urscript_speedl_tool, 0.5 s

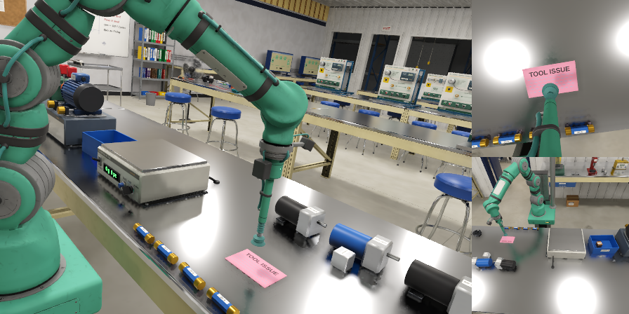R 103 393 682, -1 100 0, 69 1 -73, 40. Camera 459, 4 28 96, 99 -13 0

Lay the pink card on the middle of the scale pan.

speedl(in_tool([0.000, 0.005, 0.027, 0.00, 0.00, 0.00]), a=5)
rq_move(0)
